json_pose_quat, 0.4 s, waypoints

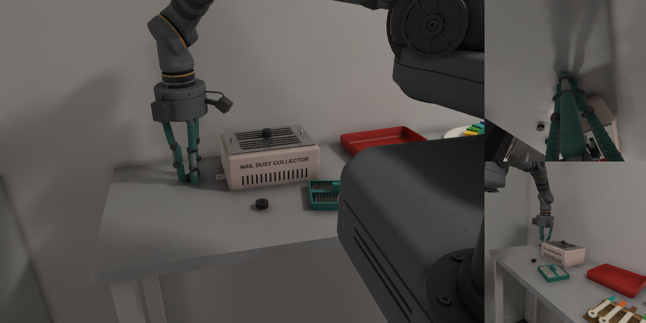R 587 339 16, 0 0 -100, 93 36 0, 22. Camera -187 321 417, 89 -11 -44, -15 -99 -5
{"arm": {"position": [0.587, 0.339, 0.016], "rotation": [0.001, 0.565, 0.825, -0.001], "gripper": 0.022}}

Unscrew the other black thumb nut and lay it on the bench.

{"arm": {"position": [0.587, 0.339, 0.015], "rotation": [0.001, 0.562, 0.827, -0.001], "gripper": 0.035}}
